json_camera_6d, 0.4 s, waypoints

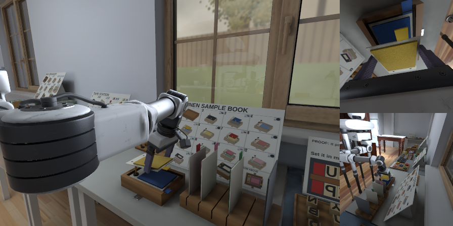R -41 168 622, -25 89 38, -57 18 -80, 100. Base. Camera 392, -1 -98 -21
{"arm": {"position": [-0.041, 0.168, 0.622], "rotation": [0.780, 0.419, -0.465, -0.575, 0.184, -0.797], "gripper": 0.100}, "base": [0.000, 0.000, 0.000]}

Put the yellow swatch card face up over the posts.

{"arm": {"position": [-0.039, 0.179, 0.623], "rotation": [0.782, 0.412, -0.468, -0.574, 0.184, -0.798], "gripper": 0.096}, "base": [0.000, 0.000, 0.000]}
